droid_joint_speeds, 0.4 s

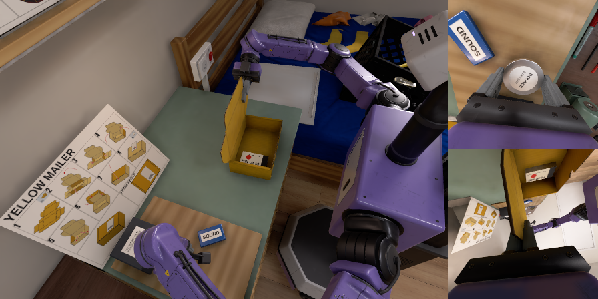R joints 93 50 105 85 -8 -91 -33, 527 -111 191, -13 87 -47, -99 -14 1, 7. L joints 137 74 49 98 -40 -114 66, 477 433 46, 0 0 -100, -14 99 0, 78. Torso joints 552. Base. Camera 249 468 751, 33 -50 -80, -89 -44 -10

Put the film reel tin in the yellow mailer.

[0.00, -0.01, 0.00, -0.01, 0.00, 0.00, 0.00, 1.00, 0.27, -0.22, 0.00, 0.31, 0.38, -0.11, 0.53, 0.27, 0.000, 0.000, 0.000, 0.000]
